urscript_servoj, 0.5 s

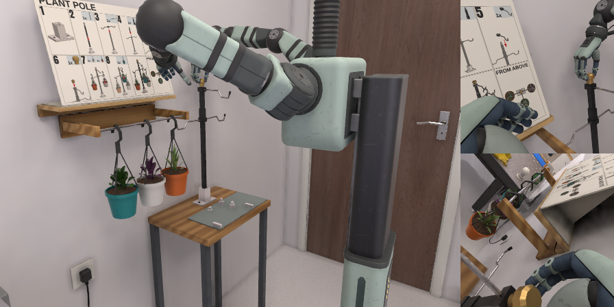R joints 126 20 22 37 -9 -81 -72, 635 -246 1266, 6 -11 -99, 27 96 -9, 24, tips 13 22 104, 20 58 105, 5 58 105, -8 34 54. L joints 136 54 61 116 21 -10 -18, 495 64 1288, -4 -70 -72, -92 30 -24, 81, tips 13 10 103, 18 -89 104, 3 -89 105, -11 -90 102. Torso joints 839. Base. Camera -215 917 1333, 50 -82 -26, -85 -52 -1
servoj([2.1946, 0.3464, 0.3839, 0.6495, -0.1615, -1.4077, -1.2629]) # right
rq_move(181) # right
set_thumb([0.013, 0.022, 0.104]) # right
set_index([0.020, 0.058, 0.105]) # right
set_middle([0.005, 0.058, 0.105]) # right
set_ring([-0.008, 0.034, 0.054]) # right
servoj([2.3798, 0.9443, 1.0668, 2.0248, 0.3747, -0.1786, -0.3182]) # left
rq_move(0) # left
set_thumb([0.013, 0.010, 0.103]) # left
set_index([0.018, -0.089, 0.104]) # left
set_middle([0.003, -0.089, 0.105]) # left
set_ring([-0.011, -0.090, 0.102]) # left
set_torso([0.839])
set_base([0.000, 0.000, 0.0000])

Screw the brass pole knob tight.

servoj([2.5149, 0.1851, 0.1227, 1.1730, 0.1271, -0.8004, -0.5279]) # right
rq_move(228) # right
set_thumb([0.015, 0.039, 0.099]) # right
set_index([0.019, 0.050, 0.103]) # right
set_middle([0.005, 0.049, 0.102]) # right
set_ring([-0.008, 0.034, 0.050]) # right
servoj([2.3780, 0.9423, 1.0665, 2.0209, 0.3738, -0.1806, -0.3189]) # left
set_base([0.000, 0.000, 0.0001])
